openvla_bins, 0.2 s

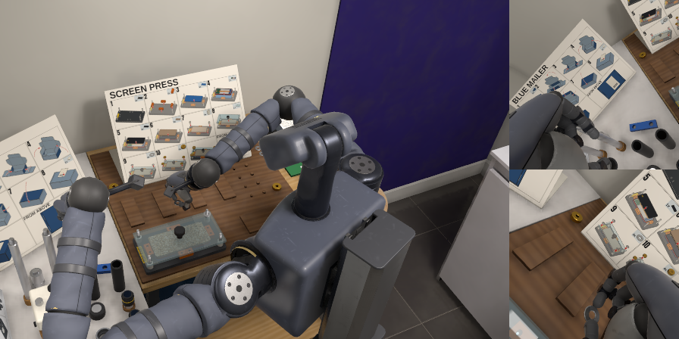R -217 97 1696, -7 73 68, -64 -56 52, 8, tips 18 30 107, 18 62 108, 6 45 64, -10 42 57, -22 41 52. L -358 124 1278, -7 73 68, 54 60 -59, 14, tips 15 -27 124, 15 -67 125, 6 -43 74, -10 -40 66, -21 -39 60. Base. Camera 1311, 7 -73 -68

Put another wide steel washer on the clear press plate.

104 143 106 129 117 116 0 128 128 128 128 128 128 128 128 128 128 128 128 128 128 128 128 128 128 128 128 128 36 128 128 128 128 128 128 128 128 128 128 128 128 128 128 128 128 128 128
